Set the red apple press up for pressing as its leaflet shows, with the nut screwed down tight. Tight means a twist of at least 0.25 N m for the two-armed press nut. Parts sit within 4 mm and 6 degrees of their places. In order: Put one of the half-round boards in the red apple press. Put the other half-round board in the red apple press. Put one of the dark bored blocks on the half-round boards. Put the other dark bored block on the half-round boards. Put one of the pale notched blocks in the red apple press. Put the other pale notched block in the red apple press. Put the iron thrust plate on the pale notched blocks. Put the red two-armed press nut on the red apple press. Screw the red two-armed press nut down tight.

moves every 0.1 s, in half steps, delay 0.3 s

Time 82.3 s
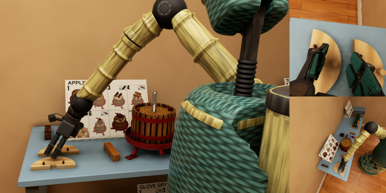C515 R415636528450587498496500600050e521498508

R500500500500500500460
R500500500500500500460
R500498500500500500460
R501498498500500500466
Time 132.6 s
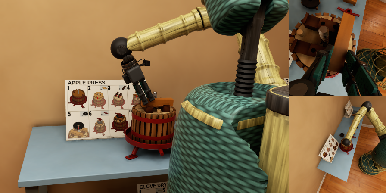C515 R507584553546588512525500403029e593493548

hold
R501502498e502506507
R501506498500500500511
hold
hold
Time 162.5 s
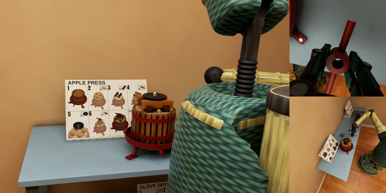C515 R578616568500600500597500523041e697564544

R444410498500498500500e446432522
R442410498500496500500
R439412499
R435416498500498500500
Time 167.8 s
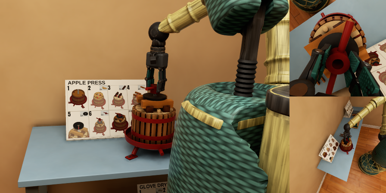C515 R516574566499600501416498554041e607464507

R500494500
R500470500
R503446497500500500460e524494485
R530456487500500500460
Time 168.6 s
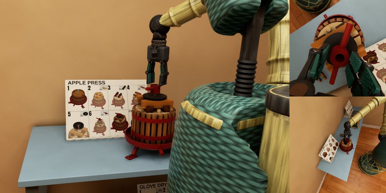C515 R519567565500600501415499553038e612463505

R482534458e492500506
R437522454e448492499
R410508461e422492501
R399502494e410502516
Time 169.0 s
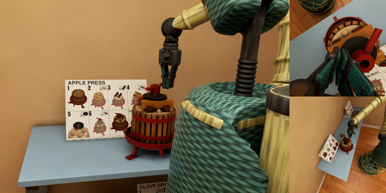C515 R529571559499600500415500553000e623464504

R403502533e413514534
R422502569e429524550
R450502593e451530560
R495502604e487528557
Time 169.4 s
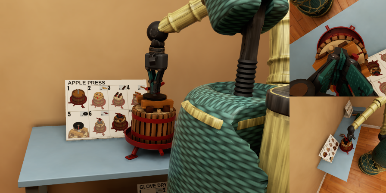C515 R513573552501600500415500553000e608462505

R534502600e520524547
R570500576e552514528
R592500545e575504508
R602498502e588492483
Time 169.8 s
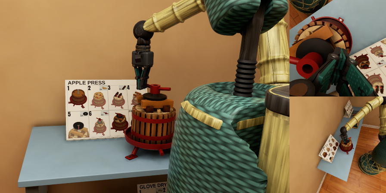C515 R502574570501600499415501553000e598468516

R598498465e589484462
R576498430e573478444
R546498406e552476437
R503500396e515474442
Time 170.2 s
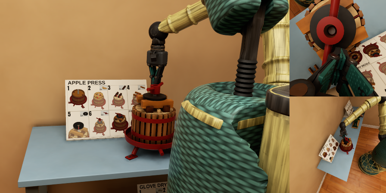C515 R520574580500600499415500553000e612470519

R463500401e479476455
R429502423e445482475
R404502453e421490497
R396502497e409502520
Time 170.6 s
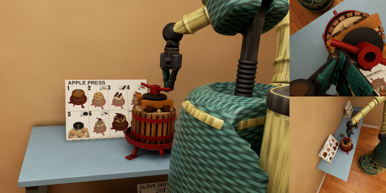C515 R530574563499600501415499553000e623465507

R400502534e413514539
R424504570e432526553
R453504592e455530559
R498502602e489530558
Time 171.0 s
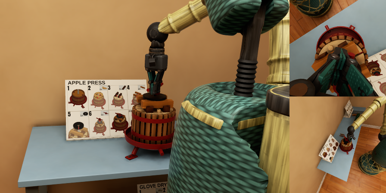C515 R512574552501600501415500553000e608462505

R534500600e522524547
R572500576e552514528
R593500544e575504508
R603500501
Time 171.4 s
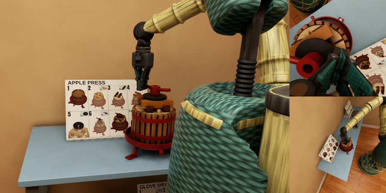C515 R502575570501600499415501553000e597468517

R596498464
R575498428e573478446
R544498405e553478442
R501500397e515476444
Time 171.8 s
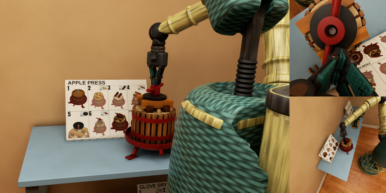C515 R520575580500600499415500553000e612470519

R463500401e477476454
R426500425e443482475
R403500455e418490498
R395504499e408504522
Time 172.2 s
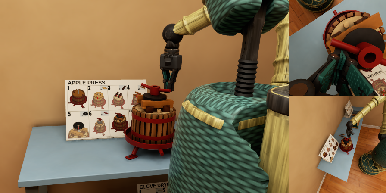C515 R530575562499600500415499553000e623465508

R401504537e413516541
R424504570e432526553
R454502594e455530559
R498500602e492530556
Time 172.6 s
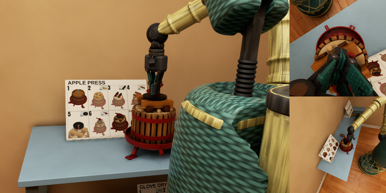C515 R512575553501600501415500553000e607463505

R535500598e522524547
R572500575e554514528
R594500542e576504506
R604500499e587492480
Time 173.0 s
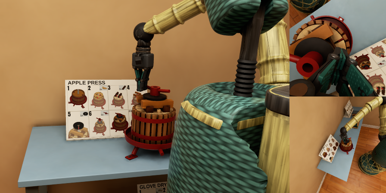C515 R502576570501600499415501553000e597469517

R597498463e587482461
R573500427e571478446
R542500404e548476438
R499500396e510474444
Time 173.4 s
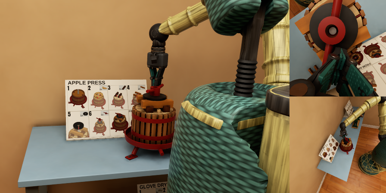C515 R521576580500600499415500553000e612470519

R461498403e475474456
R425500427e441482476
R403502457e418492498
R395504499e410506523
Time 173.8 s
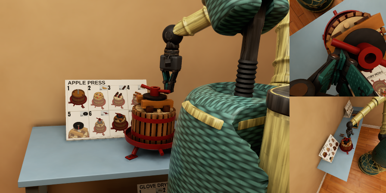C515 R530576562499600500415499553000e622465508

R401502537e415516541
R426502570e434526554
R454504588e456530557
R489502585
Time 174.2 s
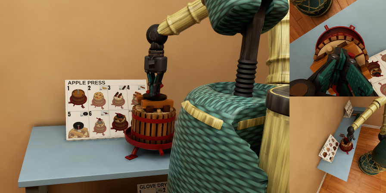C515 R512576553501600500415500553000e607463506

R511500567
R519498544
R515500524
R507500511
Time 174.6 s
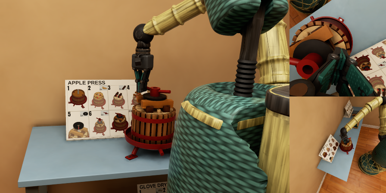C515 R502577569501600499415501553000e596468517

hold
hold
R500500500
R503500503
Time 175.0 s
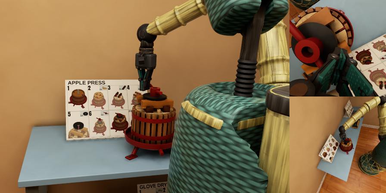C515 R505577575500600500415500553000e598470519

R515500513
R528500524e525506513
R534500524
R534502520
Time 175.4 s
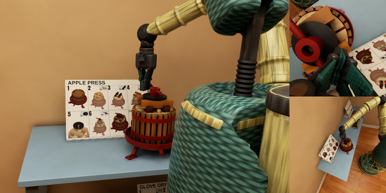C515 R505577576500600500415500553000e598470519

R524502510
R515500507
R513500506
hold
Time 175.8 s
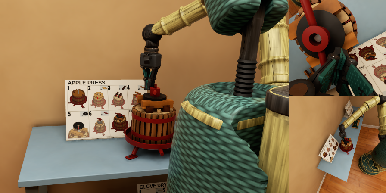C515 R510577580500600500415500553000e603471521

R509500505
R500498500
R489492496
R487464496
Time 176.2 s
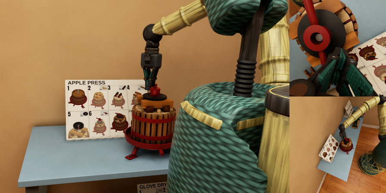C515 R511577580499600500415500553000e604471521

R494432494500500500540e511488480
R504414487500500500540e526484473
R513410479500500500540e533480464
R525416464500500500540e540478454
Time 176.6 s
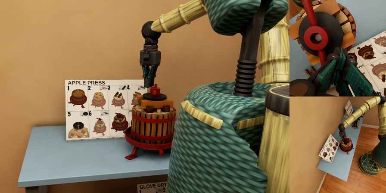C515 R509572579500600500415500553000e602470520

R533428452501500498540e548478451
R535448453501500498540
R529470463500500500540
R515488482498500499526
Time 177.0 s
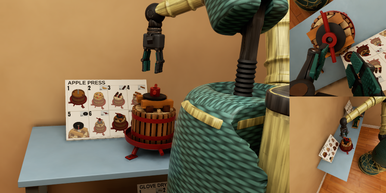C515 R513554573499600500415500553053e609466512

hold
hold
R498500499
R501498498
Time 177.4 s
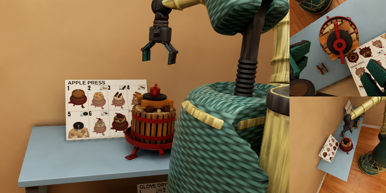C515 R518548567500600500415500553112e617463505

hold
hold
hold
R501498498
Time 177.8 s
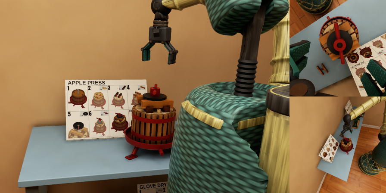C515 R518548567500600500415500553112e617463505

hold
hold
hold
hold
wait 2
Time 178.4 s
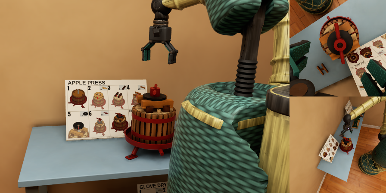C515 R518548567500600500415500553112e617463505

hold
hold
hold
hold
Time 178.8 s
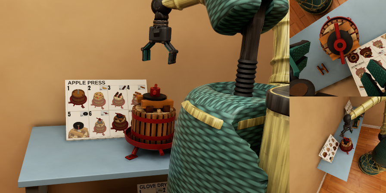C515 R518548567500600500415500553112e617463505

hold
hold
hold
hold
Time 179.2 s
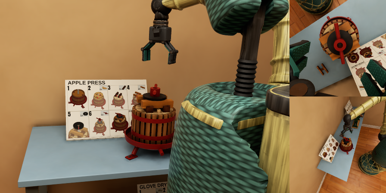C515 R518548567500600500415500553112e617463505

done
